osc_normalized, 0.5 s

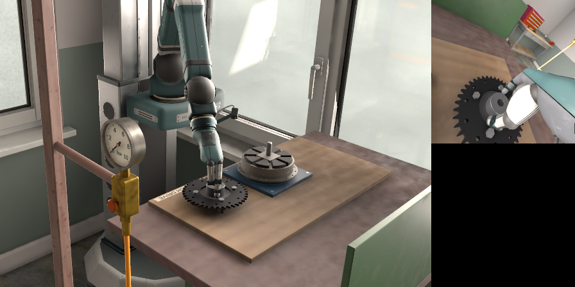R 540 -301 61, 7 7 -100, 75 -66 0, 38, tips 15 11 124, 15 83 125, 7 43 74. Base. Camera 1346 -1220 705, -61 69 -40, 74 68 4

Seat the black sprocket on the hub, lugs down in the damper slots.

[-0.001, -0.001, -0.005, 0.000, 0.000, 0.000, 0.36, 0.002, 0.027, 0.000, 0.000, -0.030, 0.000, 0.000, 0.000, 0.000, 0.000, 0.000, 0.000]
